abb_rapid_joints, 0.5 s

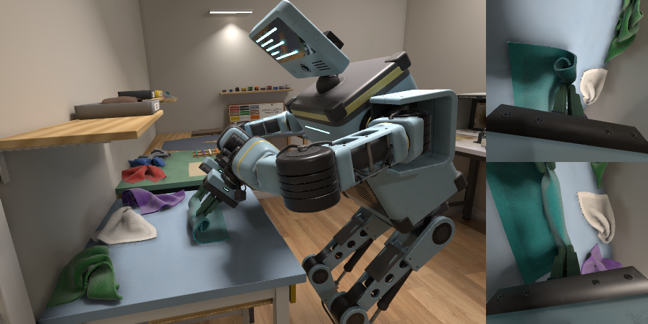R joints 106 37 -84 121 -146 75 -7, 558 -79 825, 67 22 -71, 73 0 69, 3. L joints 118 30 -96 118 38 -79 3, 558 65 825, 68 -11 -73, 73 0 68, 4. Torso joints 310. Base. Camera 570 818 1162, -18 -95 -25, -98 19 -5
T_ROB_R: MoveAbsJ [106.3,36.7,-84.3,121.0,-145.6,74.9,-7.2], vmax, fine, tool0;
T_ROB_R: g_MoveTo 3.3;
T_ROB_L: MoveAbsJ [117.6,30.0,-96.1,118.2,37.8,-79.1,3.3], vmax, fine, tool0;
T_ROB_L: g_MoveTo 4.4;
Set_torso [310.0];
Set_base [0.0,0.0,0.0];

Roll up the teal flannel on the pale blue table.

T_ROB_R: MoveAbsJ [104.6,36.4,-85.3,118.9,-150.7,72.4,-7.1], vmax, fine, tool0;
T_ROB_R: g_MoveTo 0.0;
T_ROB_L: MoveAbsJ [116.0,29.4,-97.5,116.2,32.5,-77.6,3.8], vmax, fine, tool0;
T_ROB_L: g_MoveTo 0.0;
Set_base [-0.1,0.0,0.0];
